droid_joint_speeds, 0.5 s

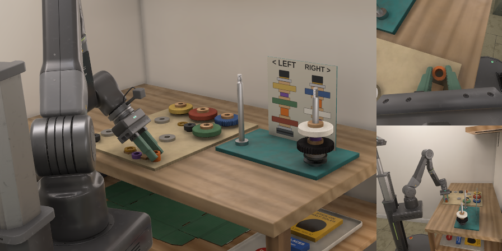R joints -26 45 113 -47 53 -26, 444 -7 28, 1 -65 -76, -100 -2 0, 26. Torso joints 471. Base. Camera -926 -705 617, 87 38 -32, 38 -92 -6

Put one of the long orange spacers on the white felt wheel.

[0.02, -0.11, 0.00, 0.05, 0.07, -0.10, 0.84, 0.000, 0.000, 0.000, 0.000]
